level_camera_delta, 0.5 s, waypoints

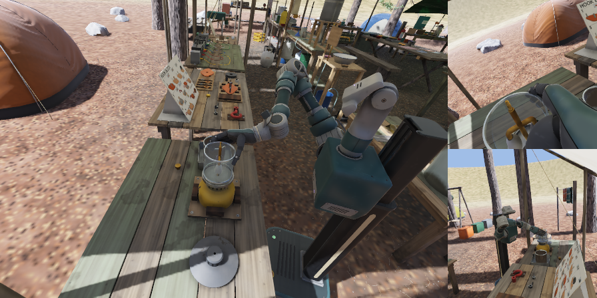R 30 457 547, -55 57 -61, -75 -2 66, 96, tips 14 -8 123, 21 113 119, 4 112 122, -12 109 121, -28 107 100. Camera 1441, 5 62 78, 100 -8 0

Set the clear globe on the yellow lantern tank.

R500514502499500499494t500521502i499491503m501487502r501497501l500500500
